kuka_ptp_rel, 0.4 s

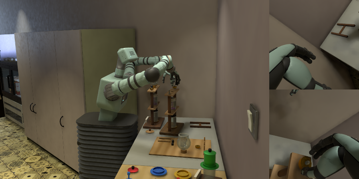R joints 120 46 -69 100 117 -79 56, 485 56 323, 0 0 -100, 61 79 0, 31, tips 13 16 105, 18 60 106, 3 60 105. L joints 91 125 -61 130 126 -68 38, 412 359 284, 0 0 -100, -97 23 0, 69, tips 13 1 104, 18 -80 105, 3 -79 105. Torso joints 161. Base. Camera 626 -1990 697, -21 96 -20, 98 20 -3

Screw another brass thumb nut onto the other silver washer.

R: PTP_REL {A1 6.17, A2 1.79, A3 -1.17, A4 -4.10, A5 5.25, A6 -5.37, A7 5.61}
R: GRIP(42.5)
R: SET_thumb({thumb_x 0.0, thumb_y -1.5, thumb_z 0.0})
R: SET_index({index_x 0.0, index_y 2.0, index_z -0.9})
R: SET_middle({middle_x 0.1, middle_y 2.9, middle_z 0.1})
L: PTP_REL {A1 -0.02, A2 -0.11, A3 0.08, A4 0.00, A5 -0.05, A6 -0.08, A7 0.15}
L: GRIP(68.7)
